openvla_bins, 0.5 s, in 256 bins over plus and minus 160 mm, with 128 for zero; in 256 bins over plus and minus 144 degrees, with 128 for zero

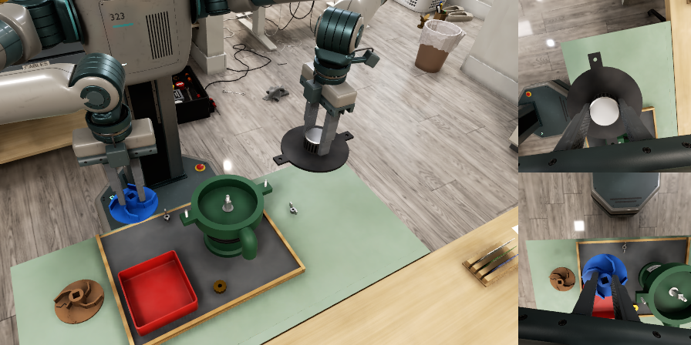R -253 45 766, -5 69 72, 95 -19 25, 26. L 128 -72 870, -5 69 72, 45 66 -61, 54. Base. Camera 781, 5 -70 -72

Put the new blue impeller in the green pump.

231 119 144 128 134 134 34 128 128 128 128 128 128 87 128 128 128
